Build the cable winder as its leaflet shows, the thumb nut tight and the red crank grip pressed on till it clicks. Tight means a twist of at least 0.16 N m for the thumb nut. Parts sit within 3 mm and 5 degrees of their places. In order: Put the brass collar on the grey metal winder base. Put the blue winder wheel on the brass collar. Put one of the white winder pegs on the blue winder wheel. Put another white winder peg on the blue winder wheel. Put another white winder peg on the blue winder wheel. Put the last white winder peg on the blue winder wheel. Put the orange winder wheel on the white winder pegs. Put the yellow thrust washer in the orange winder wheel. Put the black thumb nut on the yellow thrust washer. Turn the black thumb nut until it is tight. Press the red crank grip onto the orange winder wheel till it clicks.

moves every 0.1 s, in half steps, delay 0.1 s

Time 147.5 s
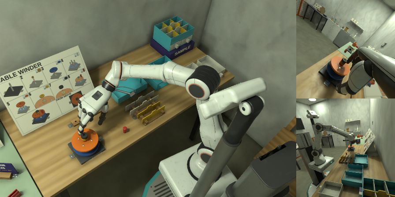C550 R450756420478594475438467429062t521511677i518626678m508562605r486557594l470556584e559663410

R539500487i504492500
R532498473i504497500
R521500465i503502500
R507498465i501504500
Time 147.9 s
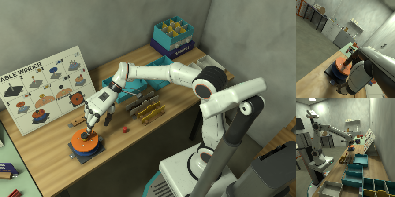C550 R456756417478594475438467429057t521511677i522616678m508562605r486557594l470556584e563661408

R494498466i500505500
R481498472i499508500
R473498483i498506500
R468500496i498504500
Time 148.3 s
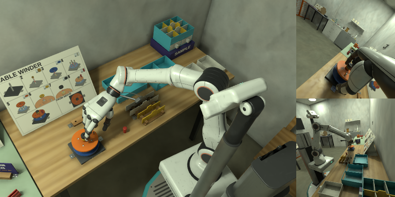C550 R454756411479595475439467428059t521511677i523620678m508562605r486557594l470556584e563661405

R468498510i498504500
R475498522
R486498532i499499500
R499498535i499498500
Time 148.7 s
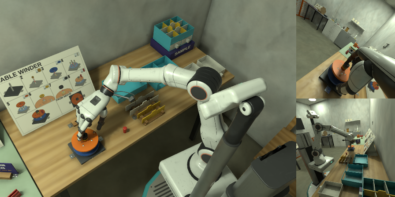C550 R447756414479595475439467428062t521511677i521628678m508562605r486557594l470556584e557663409

R510498534i499495500
R525498529i500493500
R535498519i502491500
R538500503i503491500
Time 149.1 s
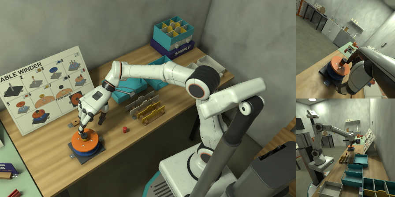C550 R450756420478594475438467429061t521511677i518624677m508562605r486557594l470556584e559663410

R539500489i504494500
R534500474i505496501
R523502464i504501501
R507500465i500503501
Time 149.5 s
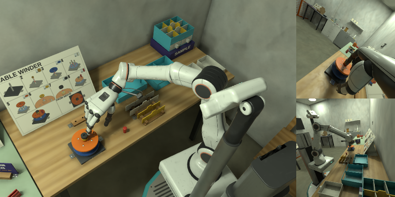C550 R456756416478594475438467429056t521511677i523615678m508562605r486557594l470556584e563661407

R494498466i499507500
R481498472i498506500
R471498482i498506500
R466498496i498506500
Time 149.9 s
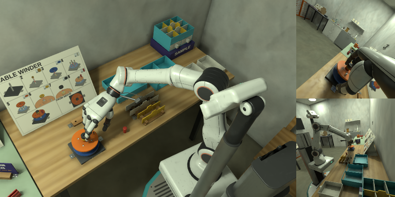C550 R454756410479595475439467428058t521511677i522619678m508562605r486557594l470556584e563661405

R465498503
R475498505i499501499
R487498504i500499500
R496498501i501498500
